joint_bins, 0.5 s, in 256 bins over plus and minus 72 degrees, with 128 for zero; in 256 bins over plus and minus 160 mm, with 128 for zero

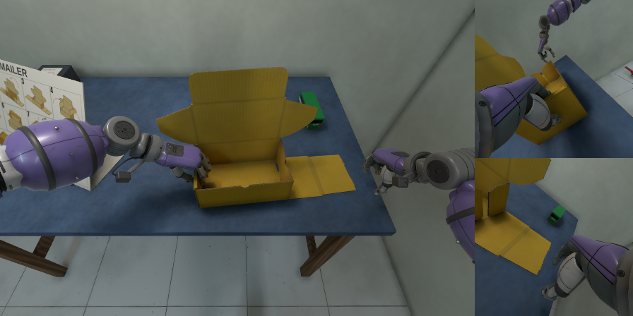R joints 21 44 -4 99 41 -59 5, 473 -359 60, 0 0 -100, 100 9 0, 34, tips 15 10 125, 15 74 125, 6 44 75, -10 41 66. L joints 78 45 -86 81 123 -42 -78, 474 105 58, 3 -21 -98, -10 97 -21, 4, tips 15 -37 123, 23 -55 125, 5 -55 125, -12 -57 121. Torso joints 481. Base. Head 0 52. Camera 135 0 584, 62 0 -79, 0 -100 0

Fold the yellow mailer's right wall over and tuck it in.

137 127 122 116 135 131 116 25 129 141 127 130 117 126 128 128 126 128 129 126 128 129 128 129 128 129 129 0 128 128 128 128 128 128 128 128 128 128 128 128 128 128 128 128 128 128
